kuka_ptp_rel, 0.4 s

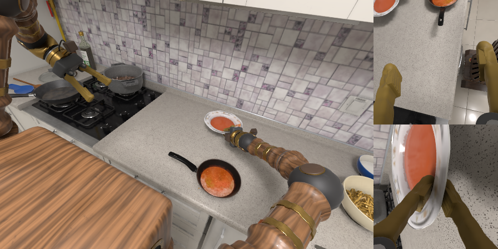R joints 93 29 56 72 56 3 -40, 702 -133 63, 69 49 -53, -43 -31 -85, 5. L joints 159 -14 -50 122 64 -96 39, 362 267 333, 25 -71 -66, -93 -35 2, 100. Torso joints 453. Camera 36 -207 624, 70 31 -64, 46 -89 7

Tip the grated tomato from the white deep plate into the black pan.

R: PTP_REL {A1 0.69, A2 0.22, A3 -0.27, A4 0.67, A5 -0.05, A6 0.27, A7 0.42}
R: GRIP(0.3)
